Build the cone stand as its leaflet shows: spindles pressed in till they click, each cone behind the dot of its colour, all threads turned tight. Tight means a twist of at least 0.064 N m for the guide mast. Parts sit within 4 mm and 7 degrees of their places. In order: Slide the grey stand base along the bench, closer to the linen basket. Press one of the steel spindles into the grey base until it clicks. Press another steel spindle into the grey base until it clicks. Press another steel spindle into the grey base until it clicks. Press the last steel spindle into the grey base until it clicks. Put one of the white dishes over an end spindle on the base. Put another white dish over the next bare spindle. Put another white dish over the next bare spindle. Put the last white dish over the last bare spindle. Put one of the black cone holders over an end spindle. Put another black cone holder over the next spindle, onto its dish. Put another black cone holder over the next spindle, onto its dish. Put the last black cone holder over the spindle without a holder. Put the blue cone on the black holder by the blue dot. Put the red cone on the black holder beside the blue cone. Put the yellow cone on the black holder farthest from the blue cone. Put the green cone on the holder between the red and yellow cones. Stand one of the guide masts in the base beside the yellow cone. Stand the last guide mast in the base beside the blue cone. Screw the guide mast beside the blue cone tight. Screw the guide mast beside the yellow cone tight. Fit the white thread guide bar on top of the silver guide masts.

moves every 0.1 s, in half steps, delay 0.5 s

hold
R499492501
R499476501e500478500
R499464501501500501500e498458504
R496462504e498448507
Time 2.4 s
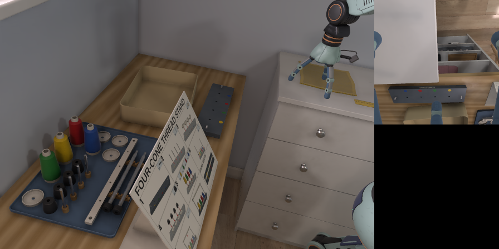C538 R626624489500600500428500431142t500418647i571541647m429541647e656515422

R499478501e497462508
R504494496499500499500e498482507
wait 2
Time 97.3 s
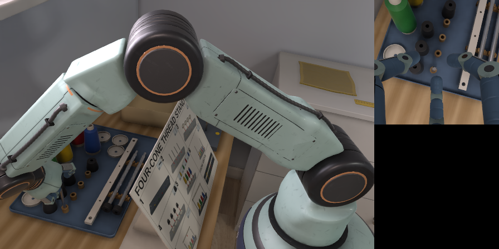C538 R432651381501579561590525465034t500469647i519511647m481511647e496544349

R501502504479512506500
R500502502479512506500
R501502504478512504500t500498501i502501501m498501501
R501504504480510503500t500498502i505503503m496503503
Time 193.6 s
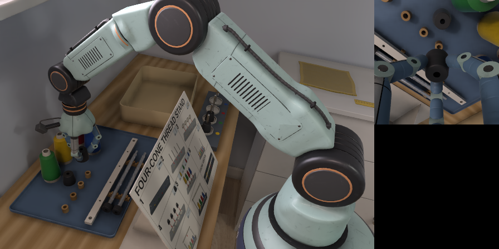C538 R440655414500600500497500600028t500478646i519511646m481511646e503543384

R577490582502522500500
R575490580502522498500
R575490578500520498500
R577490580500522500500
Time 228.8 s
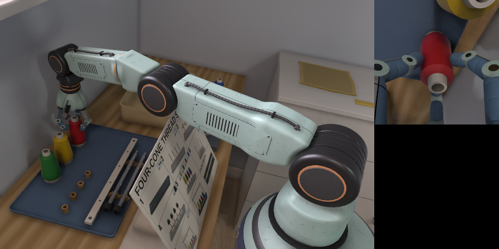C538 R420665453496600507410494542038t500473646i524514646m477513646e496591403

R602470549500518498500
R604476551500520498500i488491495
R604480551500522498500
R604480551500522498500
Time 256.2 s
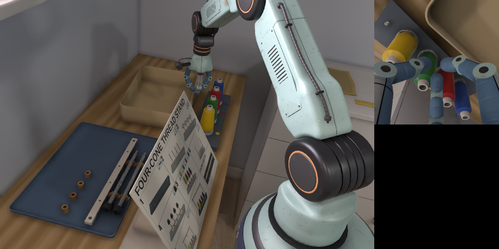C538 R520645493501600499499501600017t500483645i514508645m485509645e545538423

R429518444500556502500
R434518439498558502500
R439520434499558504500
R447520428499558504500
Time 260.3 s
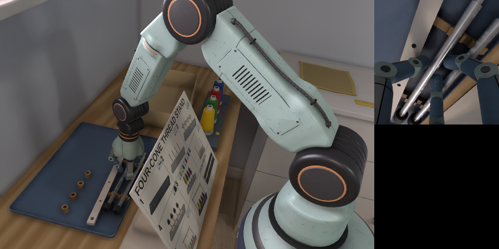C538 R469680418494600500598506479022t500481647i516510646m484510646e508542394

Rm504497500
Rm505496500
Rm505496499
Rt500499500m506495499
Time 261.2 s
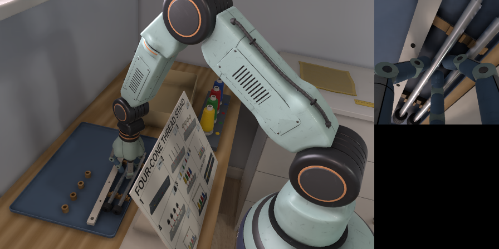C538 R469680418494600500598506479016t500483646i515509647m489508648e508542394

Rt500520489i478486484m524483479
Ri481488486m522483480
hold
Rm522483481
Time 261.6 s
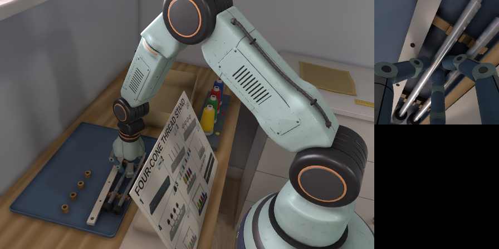C538 R470680418494600500598506479012t500483646i513508646m494507648e508542394

hold
hold
R498478500
R498456502502500502500
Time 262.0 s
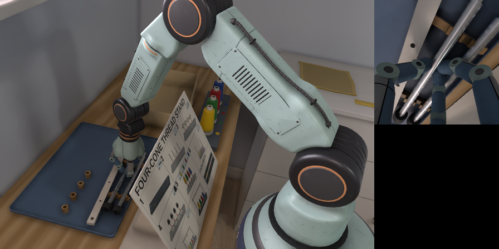C538 R470680418494600500598506479004t500485645i507506643m497506645e508542394

R502438510503496504500
R502428522503492506500
R497426549506488511500
R497436574511484514500
R497446586513478518500
R498452590516476520500
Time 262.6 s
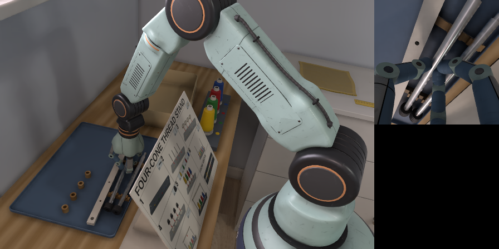C538 R469675419493600501598507479003t500485645i508505643m498505645e510538392

R500458589520474521500
R503462587524470520500
R506464588526468522500
R507466584528468521500
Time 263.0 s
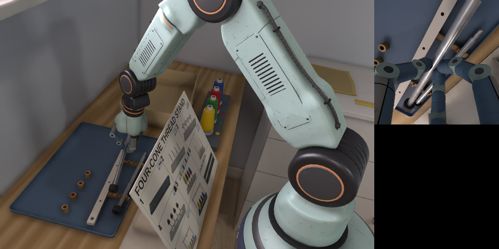C538 R469660429485599505598515488003t500486645i508505643m498505645e519530392

R510468579530468519500
R512466579532468519500
R516466578536468518500
R520464580540468517500
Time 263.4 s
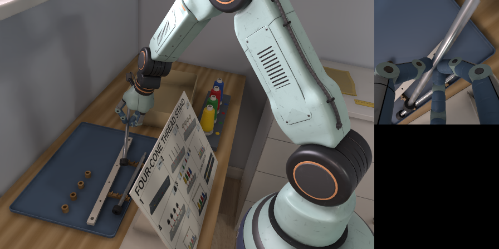C538 R468651448468594514595530511003t500486645i508505643m498505645e527527397

R528462576542470517500
R537462569541470515500
R549460558543472515500
R559460544543476515500
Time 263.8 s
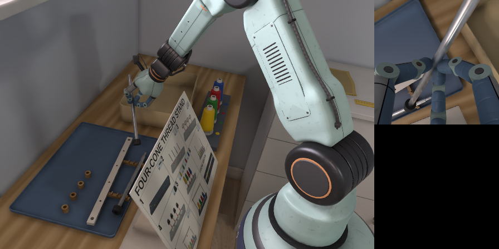C538 R469643466450583523583539540003t500486645i508505643m498505645e533527403

R570460526543480515500
R578460506541482515500
R583464485541484515500
R584472469539488515500
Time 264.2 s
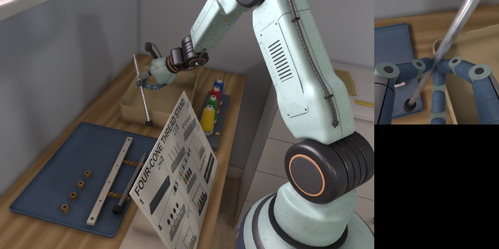C538 R475635483434568533566531568003t500486645i508505643m498505645e540528410

R583478455535490516500
R580484447529492517500
R581490439522496520500
R579496431516498522500
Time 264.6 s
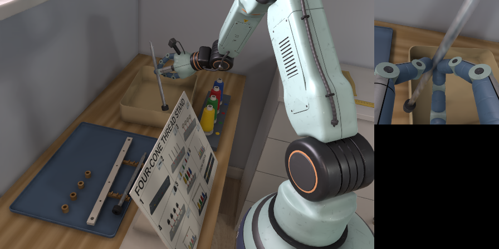C538 R489625490421547540551513585003t500486645i508505643m498505645e550526413

R575508430506500523500
R565520434496500525500
R544538452492498522500
R523552471491498516500
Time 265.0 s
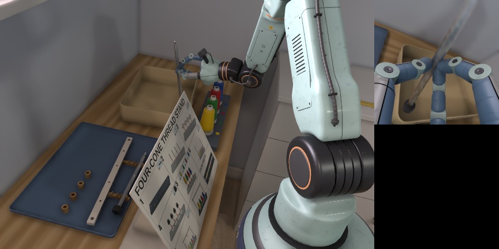C538 R507619481414526544545495589003t500486645i508505643m498505645e560525415

R508554486
R501546494
R499528496
hold
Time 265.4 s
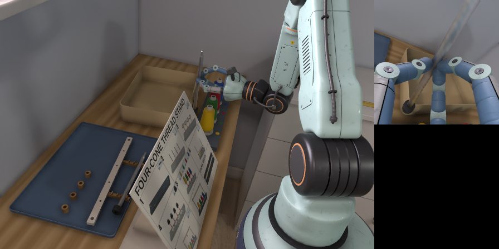C538 R524619467412508547547498588003t500486645i508505643m498505645e571529422

hold
hold
R513508506495500497500
R526516512491500494500
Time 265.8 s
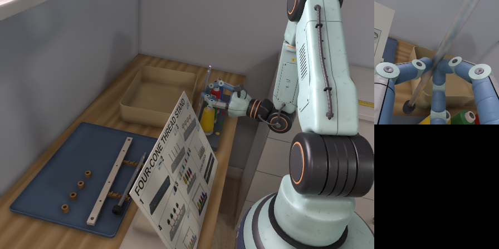C538 R527630463411504546546505589003t500486645i508505643m498505645e575541431

R528520511486500490500
R524524508486500488500
R513526504490500492500
R504524501493500495500
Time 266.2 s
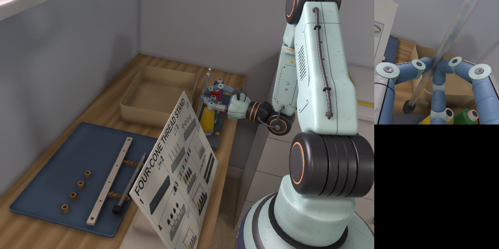C538 R528631463411504546546505589003t500486645i508505643m498505645e575542432

R500516500
R500506500
hold
hold
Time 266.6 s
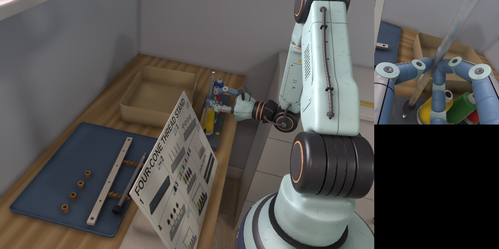C538 R533636465412515545546510588003t500486645i508505643m498505645e579541431

hold
R500502500
R500506500
R500508500
R500508500
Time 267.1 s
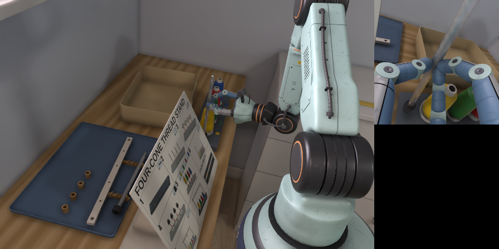C538 R533639465412517544546511588003t500486645i508505643m498505645e580542432

R500508500
R498504498
R495500497
R497500496
R500500498
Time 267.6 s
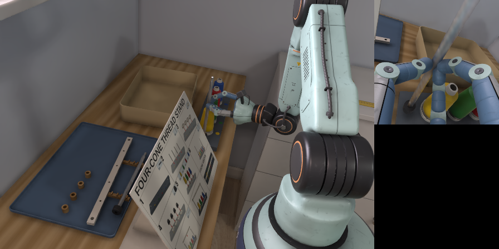C538 R533641465412517544546511588003t500486645i508505643m498505645e580543433

hold
hold
R502502502
R503504504t500514493i485491490m516488487
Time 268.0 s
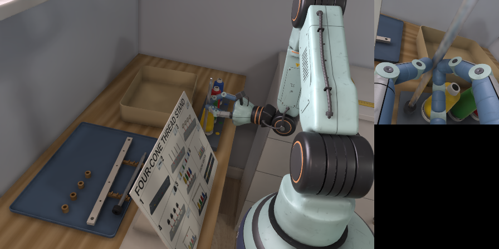C538 R533641465412517544546511588003t500486645i508505643m498505645e580544433

Rt500505498i495497497m506496496
Rt500499500i501500500m499501500
R500500500t500497500i503502500m497502500
Rt500495500i504502500m496502500
Rt500489501i509505502m483507501
Rt500487501i509505503m479508501
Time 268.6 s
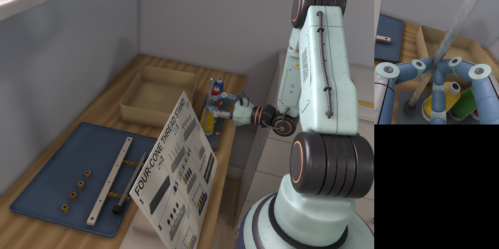C538 R533642465412517544546511588003t500486645i508505643m498505645e580545434

R500500500t500493501i508505503m481506501
Rt500501500i505503501m492502500
Rm499499500
Rt500503500m502499500
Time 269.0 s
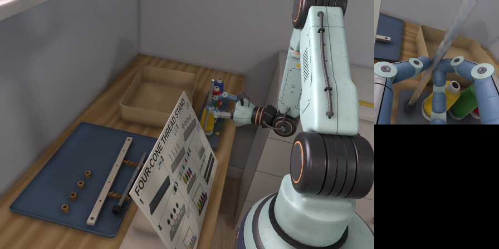C538 R534642465412517544546511588010t500482645i511507644m496507645e580545434

hold
hold
hold
R513486492t500505500i497498500m503498500
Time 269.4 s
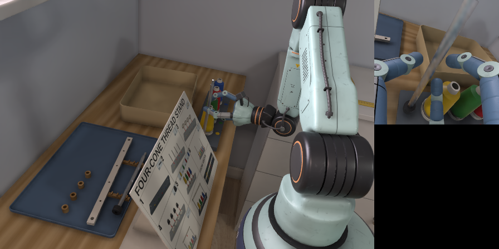C538 R533642465412517544546511588036t500472647i520512646m476514646e580545434

R530468485
R548448475m503498500
R560432469t500502500i497498500m504498500
R558426463502496498500t500505498i494497498m506497498
R544430462506490491500t500501500i499499500m502499500
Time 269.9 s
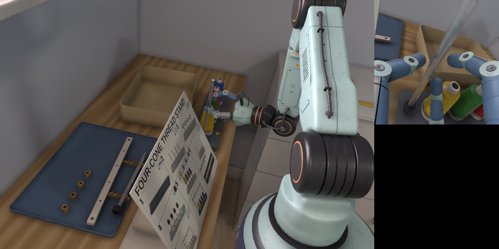C538 R534642465412517544546511588034t500475646i521512646m478513646e580545434

R514434465515482483500t500507497i492495496m508495496
R480442469522476478500t500498501i502501501m499501501
R452454470532472474500
R433468467539468471500
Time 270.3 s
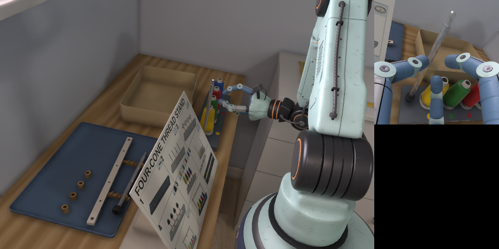C538 R545629459412517545547511588024t500480646i518510646m482510646e588535425

R427476464543462470500
R429480464544460472500
R432482461546458474500
R436484459546458476500
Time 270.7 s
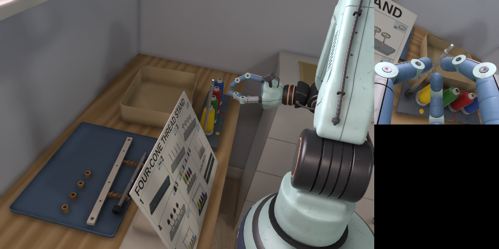C538 R545616451410524535534493594016t500484645i514508645m486508645e588519410

R438486458547456477500
R440486458549454479500
R440486458551452481500
R439488456552450483500
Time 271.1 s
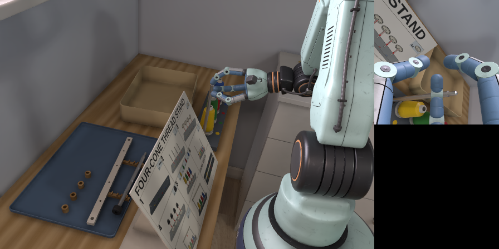C538 R530611443408535519502457590022t500481646i517510646m484510646e575511398

R443490455552450487500
R444490457553450489500
R444488457553448491500
R445488455553446491500
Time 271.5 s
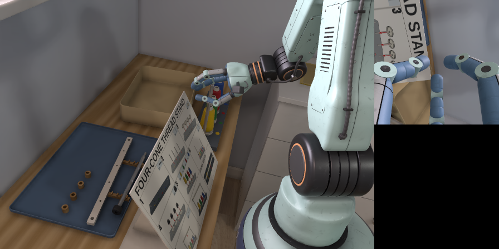C538 R516609433412547504466430563022t500481646i517510646m484510646e567506386

R445490455553446491500
R445490455554444493500
R447492455552444495500
R447492455550444495500
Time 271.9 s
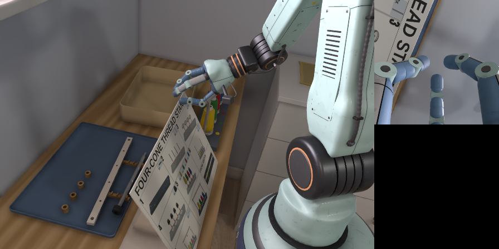C538 R503607423418557492443419513022t500481646i517510646m484510646e563503376

R445492455550442493500
R447492455550442493500
R447492453547440492500
R447494453545440490500
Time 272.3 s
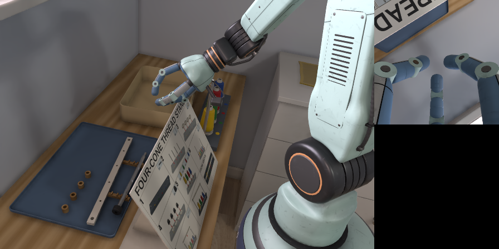C538 R492605412427566484445429456022t500481646i517510646m484510646e562502367

R445494453543440490500
R445496451541438489500
R445498451538440487500
R445498451534440486500
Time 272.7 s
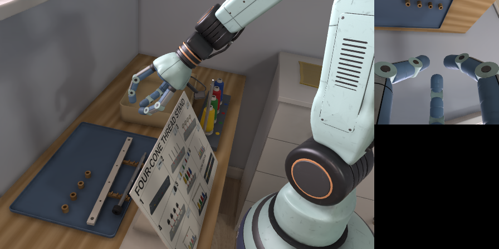C538 R480604402438577481472457414022t500481646i517510646m484510646e562501362

R444498449532440484500
R444502449529440483500
R442504445527442481500
R440506446524444477500
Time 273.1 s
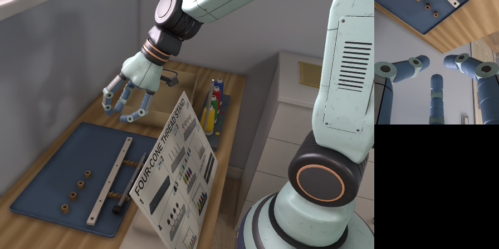C538 R469603391454587483514488402022t500481646i517510646m484510646e559502361

R439510444522444476500
R439514444518446476500
R439520442514450475500
R439528442512452476500
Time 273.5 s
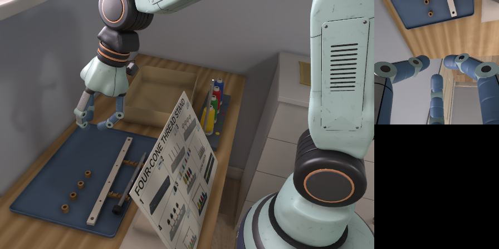C538 R457603380473596488557506418022t500481646i517510646m484510646e549504362

R446538449508460478500
R458544459507468481500
R473542474503476485500
R485536486501486492500
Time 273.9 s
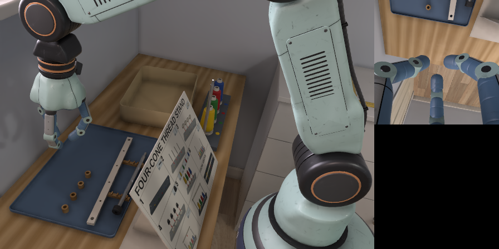C538 R444605368495600498586503449022t500481646i517510646m484510646e531511361

R495522497501494496500
R500508500500498500500
hold
R500498500
